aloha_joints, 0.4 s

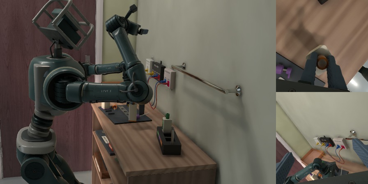R joints 92 34 -23 122 -103 77 54, 370 -65 607, 61 79 -7, 74 -60 -31, 110. L joints 66 60 -60 110 -93 83 -16, 463 229 164, 17 -30 -94, -88 -47 -1, 19. Torso joints 379. Base. Camera -46 -1569 689, 28 93 -24, 96 -27 5
[1.158, 1.047, -1.041, 1.917, -1.615, 1.453, -0.282, 0.17, 1.600, 0.592, -0.404, 2.136, -1.802, 1.344, 0.950, 1.00, 0.379, 0.000, 0.000, 0.000]

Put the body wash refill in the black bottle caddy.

[1.241, 0.755, -1.096, 1.848, -1.727, 1.511, -0.048, 0.14, 1.599, 0.593, -0.403, 2.137, -1.801, 1.343, 0.950, 1.00, 0.379, 0.000, 0.000, 0.000]
